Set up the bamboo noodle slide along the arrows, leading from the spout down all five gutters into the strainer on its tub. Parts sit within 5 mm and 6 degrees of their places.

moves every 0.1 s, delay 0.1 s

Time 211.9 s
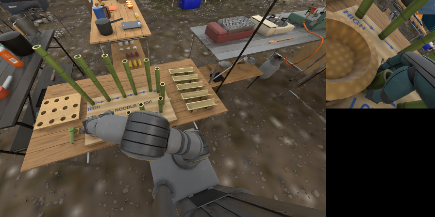C558 R427648318499600500486500599034t513515605i518562605m503562606e494556269 E483559

hold
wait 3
R501490500
R501480500
R501470500500501500500
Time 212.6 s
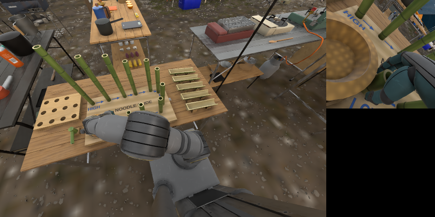C558 R427648318499600500486500599040t513513605i518566605m503566606e494556269 E483559

R503466500500504500500t500498500i500502500m500502500
R508468499500510499500t500493500i500507500m500507500
R513471498500515499500t500489500i500511500m500511500
R520477497500520499500
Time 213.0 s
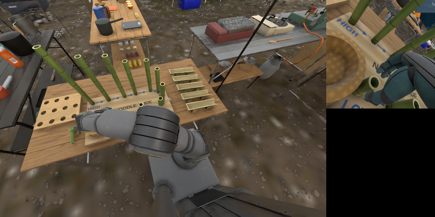C558 R427638318499600500488500599042t512512605i518567605m503567606e499552270 E483559

R526481496500523499500
R532485495500524499500
R536488495500524498500
R538490494499524498500
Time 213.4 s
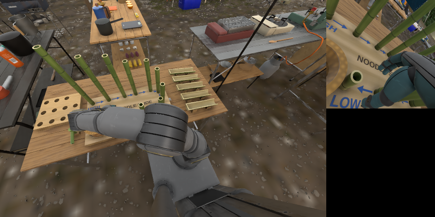C558 R436630316500600500515500599062t512502605i518577605m503577606e503550269 E483559

R540492494499524498500
R542495494499524498500
R544496495500524499500
R545497496499524499500
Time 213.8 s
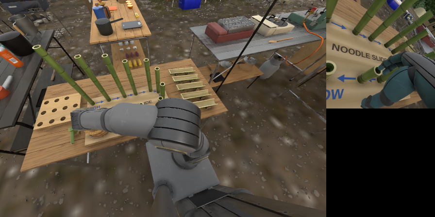C558 R449627314502600499542500591062t512502605i518577605m503577606e509548271 E483559

R546497498499524499500
R546498500499524498500
R546499503499524498500
R546499506499524498500
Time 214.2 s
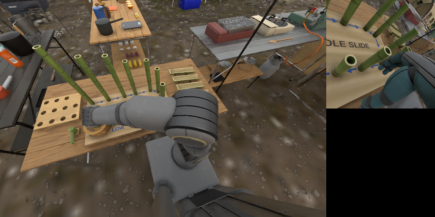C558 R464626313502600498566500576062t512502605i518577605m503577606e516545274 E483559

R546499509499524499500
R545499511499524499500
R545499512499524499500
R545499513498524499500
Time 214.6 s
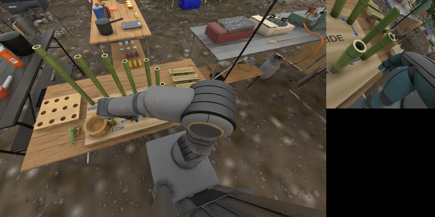C558 R477626314502600496582500557063t512502605i518577605m503577606e524544277 E483559

R545499513498524499500
R545500514499524499500e523501510
R545500514499524499500
R544501514499524499500
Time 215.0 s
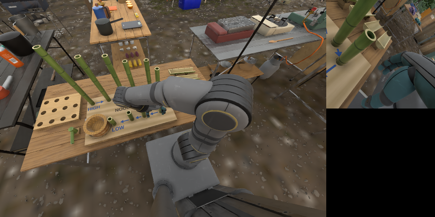C558 R492626318502600494595500532063t512502605i518577605m503577606e532544280 E483559

R545501515499524500500
R545502515499524500500
R545502516499524500500
R544503516499524500500
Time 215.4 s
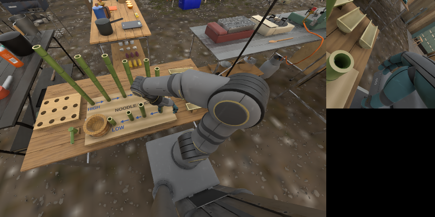C558 R510626324500600492600500500063t512502605i518577605m503577606e539545282 E483559

R544503517499524500500e502500500
R544504517499524500500e496499501
R544504518499524500500e487498502
R543504518499524500500e472498502
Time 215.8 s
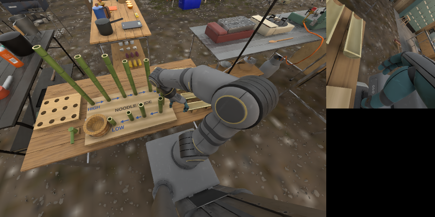C558 R522627328497600491597501475063t512502605i518577605m503577606e541545282 E483559

R543504518499524500500e450499505
R542504518499523500500e431505512
R541503519500523500500e429513523
R540504520500523500500e443519536
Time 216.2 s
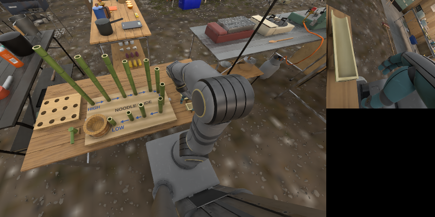C558 R539629335493599490584500446063t512502605i518577605m503577606e526545283 E483559

R539505520500524500500
R538507520499524500500
R536508518499524500500
R533510517499524501500
